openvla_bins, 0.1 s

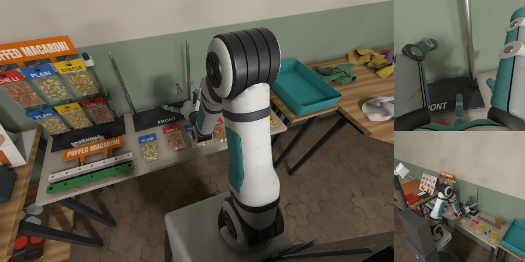R -52 -165 852, -29 -67 68, 45 53 72, 133, tips 0 -75 147, 113 -37 129, 44 60 147, -44 60 147, -113 -37 129. Base. Camera 718, 0 -61 -79

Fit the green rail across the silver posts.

118 136 123 124 136 110 188 128 129 128 128 128 128 126 126 128 130 126 128 128 128 128 128 128 128
